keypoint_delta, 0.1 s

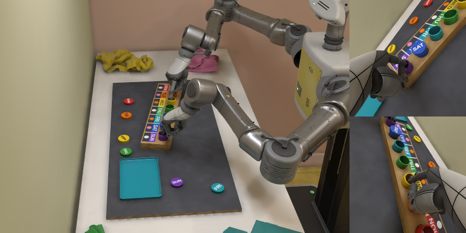R 27 956 1675, 11 99 9, -74 14 -66, 0, tips 27 85 102, 31 118 131, 5 44 70, -11 41 63. L 17 953 1339, 13 99 -5, 92 -14 -38, 0, tips 27 -86 102, 31 -119 131, 5 -43 72, -11 -41 64. Base. Camera 1015, 0 54 84, 100 0 0

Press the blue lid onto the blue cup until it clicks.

R502495498500500500500500500t500500500i500500500m500500499r500500501 L503476495495501502495500502t500500500i500500500m501500498r500500500 B500500500
